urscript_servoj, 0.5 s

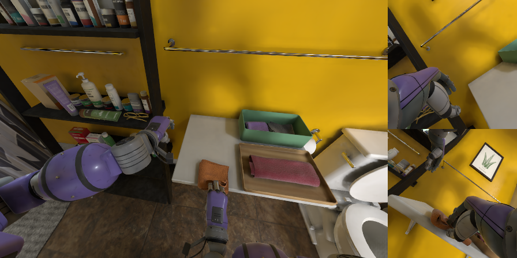R joints 52 29 -101 109 -67 -95 103, 379 -28 15, 77 0 -64, 64 0 77, 7, tips 15 36 124, 25 57 127, 7 59 126, -10 40 63. L joints 55 54 -50 135 -4 -73 69, 508 168 161, 48 0 -88, -88 -1 -48, 35, tips 14 -22 125, 24 -72 125, 6 -72 125, -10 -40 66. Torso joints 410. Base. Head 9 45. Camera 174 13 533, 70 11 -70, 16 -99 0
servoj([0.9111, 0.5017, -1.7691, 1.9084, -1.1719, -1.6649, 1.7982]) # right
rq_move(236) # right
set_thumb([0.015, 0.036, 0.124]) # right
set_index([0.025, 0.057, 0.127]) # right
set_middle([0.007, 0.059, 0.126]) # right
set_ring([-0.010, 0.040, 0.063]) # right
servoj([0.9611, 0.9362, -0.8653, 2.3542, -0.0730, -1.2701, 1.2026]) # left
rq_move(161) # left
set_thumb([0.014, -0.022, 0.125]) # left
set_index([0.024, -0.072, 0.125]) # left
set_middle([0.006, -0.072, 0.125]) # left
set_ring([-0.010, -0.040, 0.066]) # left
set_torso([0.410])
set_base([0.000, 0.000, 0.0000])
set_head([0.1607, 0.7790])

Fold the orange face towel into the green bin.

servoj([0.9177, 0.5041, -1.7611, 1.9043, -1.1585, -1.6518, 1.7996]) # right
rq_move(255) # right
set_thumb([0.017, 0.054, 0.118]) # right
set_index([0.022, 0.045, 0.122]) # right
set_middle([0.006, 0.047, 0.121]) # right
set_ring([-0.010, 0.041, 0.058]) # right
servoj([0.9621, 0.9357, -0.8651, 2.3530, -0.0720, -1.2699, 1.2019]) # left
set_thumb([0.015, -0.022, 0.124]) # left
set_head([0.1631, 0.7789])
